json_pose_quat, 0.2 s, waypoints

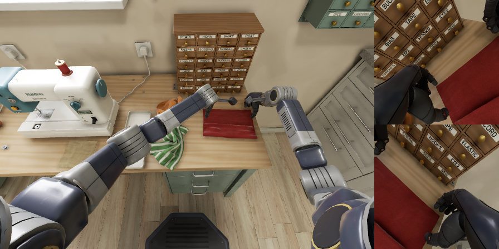R 628 -308 275, -2 0 -100, 99 13 -2, 55, tips 14 12 125, 21 82 125, 4 82 125, -13 82 122, -28 85 109. L 629 -100 275, 0 0 -100, -99 14 0, 36, tips 15 -12 124, 15 -82 125, 6 -43 74, -10 -40 66, -21 -40 59. Base. Head 0 55. Camera 107 -2 904, 57 0 -82, 0 -100 0
{"right": {"position": [0.628, -0.308, 0.275], "rotation": [0.006, -0.658, -0.753, 0.009], "gripper": 0.055, "thumb": [0.014, 0.012, 0.125], "index": [0.021, 0.082, 0.125], "middle": [0.004, 0.082, 0.125], "ring": [-0.013, 0.082, 0.122], "little": [-0.028, 0.085, 0.109]}, "left": {"position": [0.629, -0.100, 0.275], "rotation": [0.001, 0.656, -0.755, -0.001], "gripper": 0.036, "thumb": [0.015, -0.012, 0.124], "index": [0.015, -0.082, 0.125], "middle": [0.006, -0.043, 0.074], "ring": [-0.010, -0.040, 0.066], "little": [-0.021, -0.040, 0.059]}, "base": [0.000, 0.000, 0.000], "head": [0.001, 0.961]}

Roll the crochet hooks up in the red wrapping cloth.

{"right": {"position": [0.629, -0.308, 0.272], "rotation": [0.006, -0.658, -0.753, 0.008], "gripper": 0.054, "thumb": [0.015, 0.012, 0.125], "ring": [-0.013, 0.083, 0.122]}, "left": {"position": [0.630, -0.101, 0.272], "rotation": [0.007, 0.656, -0.755, -0.003], "thumb": [0.015, -0.013, 0.124]}}
